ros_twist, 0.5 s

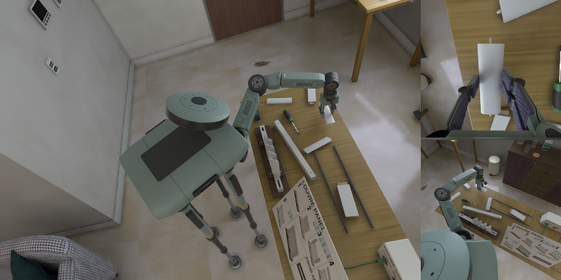R 801 -94 873, 0 0 -100, -83 56 0, 45. Base. Camera -79 -699 2170, 18 59 -79, 77 -58 -26

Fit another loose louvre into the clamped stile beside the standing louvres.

twist: {linear: {x: 0.000, y: 0.000, z: 0.002}, angular: {x: 0.00, y: 0.00, z: 0.00}}
gripper: {position: 0.030}
cmd_vel: {linear: {x: 0.005, y: 0.011}, angular: {z: 0.000}}
